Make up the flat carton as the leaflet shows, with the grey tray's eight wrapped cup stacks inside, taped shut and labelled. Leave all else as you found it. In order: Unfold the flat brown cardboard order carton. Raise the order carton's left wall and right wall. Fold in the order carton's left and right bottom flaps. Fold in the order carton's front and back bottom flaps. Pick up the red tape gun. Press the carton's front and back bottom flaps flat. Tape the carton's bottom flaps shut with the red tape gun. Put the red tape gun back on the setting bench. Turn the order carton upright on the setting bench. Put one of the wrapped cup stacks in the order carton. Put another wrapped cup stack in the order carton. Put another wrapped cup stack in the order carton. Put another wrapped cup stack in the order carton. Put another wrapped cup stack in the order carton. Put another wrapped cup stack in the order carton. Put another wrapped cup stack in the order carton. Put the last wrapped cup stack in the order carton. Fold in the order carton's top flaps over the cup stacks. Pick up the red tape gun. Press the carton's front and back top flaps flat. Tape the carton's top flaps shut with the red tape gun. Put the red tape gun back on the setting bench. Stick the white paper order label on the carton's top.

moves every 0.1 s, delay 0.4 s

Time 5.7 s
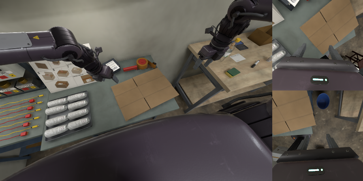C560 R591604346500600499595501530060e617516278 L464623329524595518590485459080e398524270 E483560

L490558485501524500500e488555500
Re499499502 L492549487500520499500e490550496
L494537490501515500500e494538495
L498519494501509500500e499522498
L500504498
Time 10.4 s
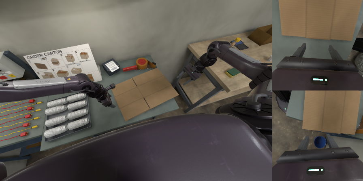C560 R583656358459591491433476570060e613567294 L458665319523597512545500410080e394554273 E483560

R484504509510473501500
R486502510509474500500
R487500510508476500500
R488499509508478500500
R490499508507481499500
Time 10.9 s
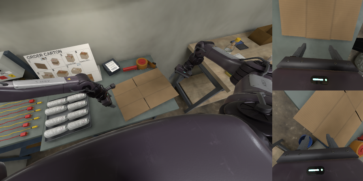C560 R573662364463592487408465519060e603570304 L458665319523597512545500410080e394554272 E483560

R491498508506483499500
R493497507505485499500
R494496505505487500500
R496496504504490500500
R497497502503492499500
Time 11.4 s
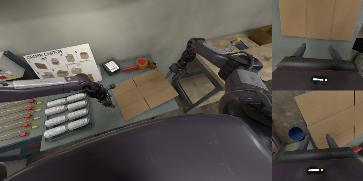C560 R568662370469594486409466476060e595570311 L458665319523597512545500410080e394554272 E483560

R497498501502495499500
hold
hold
R499499498500500500500
hold
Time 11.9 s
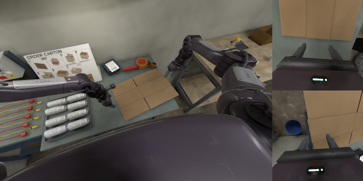C560 R566661373472595486415469458060e592569313 L458665319523597512545500410080e394554272 E483560

R499498497
R499502497 L500502499499500503500
R498510497501500499500e494501504 L501508500495500509500
R497518496501500498500e492502505 L502513501493500514500
R497521497501500498500 L503515501493500515500
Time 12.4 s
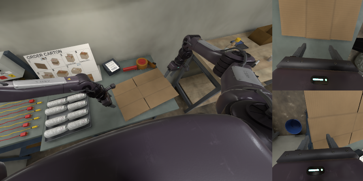C560 R566661373472595486415469458060e592569313 L458665319523597512545500410080e395554272 E483560

R497521497 L502516500494500512500
R497520496501500499500 L502518499497500506500
R496517496 L501517499
R496511495 L500513499
R495506495 L502507501
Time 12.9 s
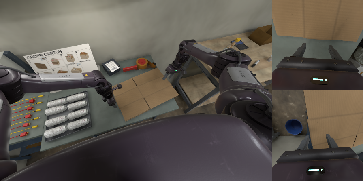C560 R564670372475596487414471457060e588571314 L459672320502600500544500410080e410557284 E483560

R494502495 L505502502e507510502
R493499494 L505499502e505509501
R492496492500501500500 L500499501500501500500e502506500
R486494488499502501500 L495499502500502500500e499501499
R481494483499504501500 L486499503501504499500e494497498
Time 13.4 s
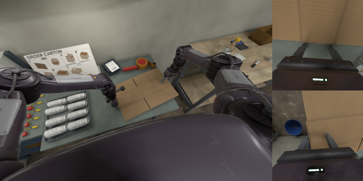C560 R563677371475596488414472457061e587574314 L461678321500600500545500410080e415562285 E483560

R476496479500505501500 L480499504501506498500e490495496
R474497477500505502500 L478499504501506498500e488497494
R474498477499506502500 L478498504501506498500e488501493
R474498476499506502500 L478498505501507498500e487502492
R476497479499505502500 L482498505501506498500
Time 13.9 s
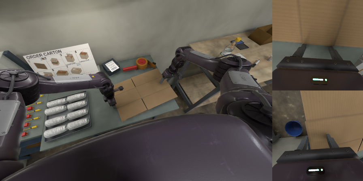C560 R558675366476597490411474462062e595573309 L453678322498600499539500408080e411561283 E483560

R481495485499503502500 L492498503
R485493492 L501498503501501498500
R487493494 L507498503
R487493495 L510498503
R486494495499499503506 L511499503
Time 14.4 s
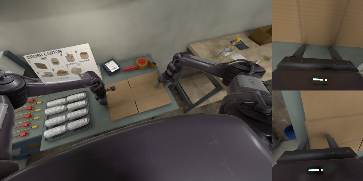C560 R549674357476597492407475472063e601574305 L441678323498600499530499405080e405561280 E483560

R485492495499499504500 L512498504
R485485495498499506500 L511498503
R485478495498499508500 L510498503
R484474495498499508500 L508498502
R483471495498499508500 L507498502
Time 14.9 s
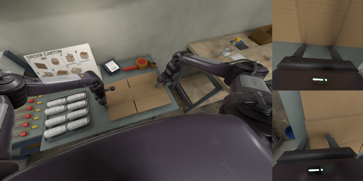C560 R549671356477597493407476472064e602573305 L441678323497600498529499404080e406561281 E483560

R481468494498499508500 L506497502
R479468493498499507500 L505497501
R477470492498499506500 L504497501
R476472491498500506500 L503497500
R476474491499500505500 L501497500
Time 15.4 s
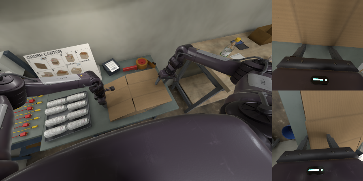C560 R545658355469595491409467473062e605568303 L440678323498600499529499404080e405561280 E483560

R479480492499500504510
R487489494 L502498499
hold
hold
L501498500
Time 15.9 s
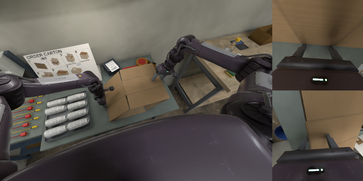C560 R535644352462592489412460473060e606565302 L440678323499600499529499404080e404561279 E483560

R498499498500500500493
hold
hold
hold
hold
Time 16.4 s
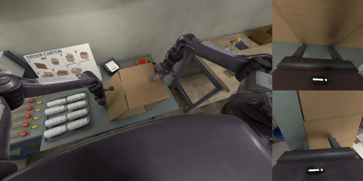C560 R534643352461591488412460474071e606566303 L441678323500600499529500404080e404561279 E483560

hold
R491494496500499502500 L501498499501500499500
R482488493499499503500 L500498499501500498500
R474483491499500505500 L500498499501500495500
R469482489498500507500 L500498499502500492500
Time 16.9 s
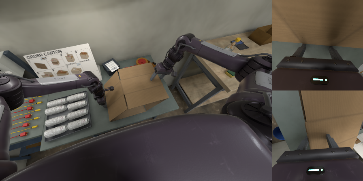C560 R534643352461591488412460474061e606566303 L440678323500600499529500404080e404561279 E483560

R467484489497500509500 L500497499504500489500
R467486489497500511500 L500496499505500486500
R470489489497500512500 L501494499505500484500
R472493489496500511500 L501493499505500483500
R474496490496500511500 L501492499505500483500
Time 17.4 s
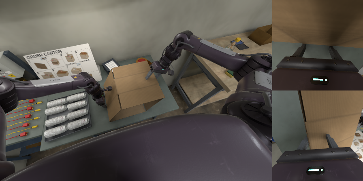C560 R522635348452586485417450475061e605566304 L440678323510599503529500404080e398561275 E483560

R475499490497500510500 L499490499505500482500
R475502491498500508500 L497487498505500482500e485501479
R475504491498500506500 L495485498506500482500
R476506491 L493482498506500483500
R477506492 L491482496505500483500
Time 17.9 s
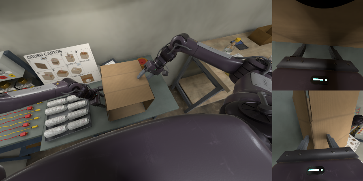C560 R507630344436574480429433478062e604570304 L440674323540591512529499404080e387563262 E483560

R479507492 L488481495505500482500
R479509492500500499500 L486480495505500482500
R479511492501500497500 L483480494505500483500
R481512492501500496500 L481480493505500483500
R484513493501500496500 L478479492505500484500
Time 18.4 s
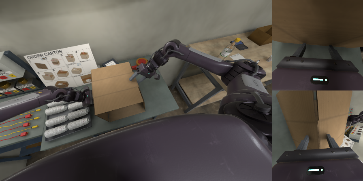C560 R495633340432570479433429480063e599574306 L436665322567571520529500404080e380564250 E483560

R486514494501500495500 L476479492504500485500
R488514495502500495500 L475479492504500486500
R490514495502500495500 L476481492504500488500
R493512496501500495500 L480485493503500491500
R497508498 L486489495502500493500
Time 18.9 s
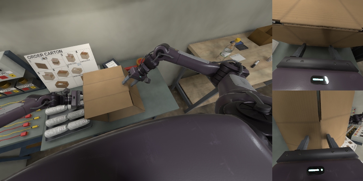C560 R484637337436574480429433478061e592579311 L425654319585545526529500404080e377566240 E483560

R506499501499500505500 L500492499501500494500
R516491504496500513500 L514493502501500494500
R524484506494500519500 L525492505502500494500
R528481507493500522500 L529492507502500494500
R528483507493500524500 L528493507502500494500
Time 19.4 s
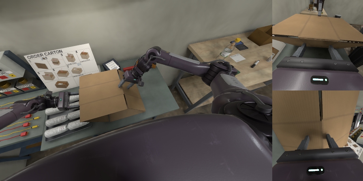C560 R481641335437576481428434478060e589580311 L416647316592528528529500404080e377569236 E483560

R527486508493500524500 L525494507502500495500
R527490508493500524500 L524495507502500496500
R527492507493500523500 L523496506501499496500
R527494507494500523500 L522497505501499496500
R525496506494500522500 L522496505501500497500
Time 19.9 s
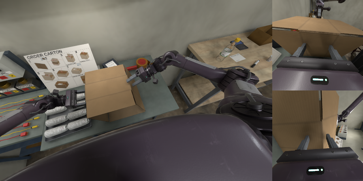C560 R494633339413542473460409488060e601580301 L429643320594517528529500404080e378574236 E483560

R518498504495500517500 L518498505
R510498502496500512500 L514499503500500499500
R501498499497500508500 L510499502
R495498496 L509499501
R492498495499499502500 L508499500
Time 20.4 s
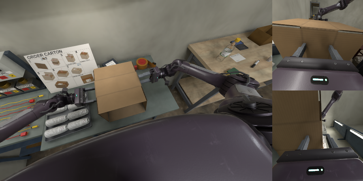C560 R507631344404501471499400499060e601584299 L441642324595511529529500404080e380578238 E483560

hold
hold
R491488496497500501500 L507490500498500499500
R491479497493500500500 L507480500494500498500e495490500
R490473498486499498500 L507473499487501496500e495489499
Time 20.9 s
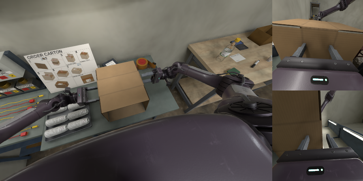C560 R509631345404494471505400502060e599585300 L442642324595511529529500404080e381579238 E483560

R488472500480499496500 L506470498481501494500e496492497
R487473502477499495500 L505471498478500493500e496492497
R487477502476500495500e497507498 L505475498477500492500
R487482502475500494500 L505479499476500492500
R487488501475500494500 L506483499476500493500
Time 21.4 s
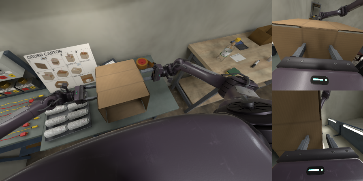C560 R508621346404495473500402520060e602585297 L442632324596511527529480406080e378574236 E483560

R487493501475500495500 L505488499476500493500
R488497501475500495500 L505492499476500493500
R488502501475500494500 L506497499476500493500
R488507501475500494500 L506501499476500493500
R487512500475500494500 L505505499476500493500
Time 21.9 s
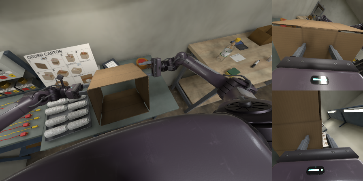C560 R505614350403496475488422561060e601587297 L440623323597508523523437425080e377572234 E483560

R487517499475501494500 L505509499476501493500
R488522498476501493500 L505514499476501493500
R489526498476500493500 L506517499476500493500
R489526498479500495500 L506518499479501494500
R489524498483501496500 L506518500483501495500
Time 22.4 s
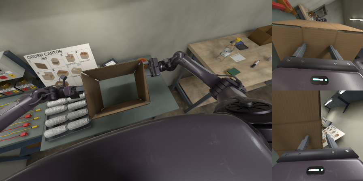C560 R503620352403498477480460589060e595591299 L439625323598504520512409461080e379576236 E483560

R490519497488501497500 L507515500488501497500
R491515496493501498500 L508512499493501498500
R492512496496501498500 L509510499496501499500
R492510497497500499500e492501504 L509509499497501499500
R492506497e493500503
